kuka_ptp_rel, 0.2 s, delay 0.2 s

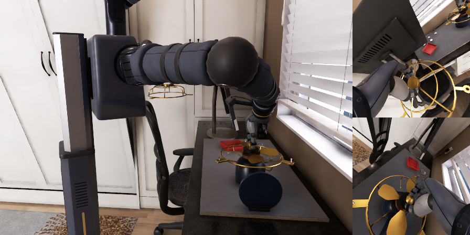R joints 104 80 -120 116 104 -40 -34, 465 -290 157, 0 0 -100, 52 86 0, 10, tips 15 29 124, 16 65 125, 6 45 62, -10 43 56, -22 42 51. L joints 90 98 -70 134 98 -67 9, 404 322 325, 0 0 -100, -87 49 1, 33, tips 15 -24 124, 23 -71 126, 7 -72 125, -10 -43 56, -22 -42 51. Torso joints 706. Base. Camera -117 -932 454, 41 88 -23, 91 -42 -2

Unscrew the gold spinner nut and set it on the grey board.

R: PTP_REL {A1 -2.84, A2 -6.01, A3 3.18, A4 -7.55, A5 7.07, A6 -13.08, A7 -20.95}
R: GRIP(0.0)
R: SET_thumb({thumb_x 0.0, thumb_y 1.8, thumb_z -1.0})
R: SET_index({index_x -0.1, index_y -1.1, index_z -0.5})
L: PTP_REL {A1 -0.05, A2 0.12, A3 -0.07, A4 0.10, A5 -0.04, A6 0.13, A7 -0.03}
L: GRIP(17.5)
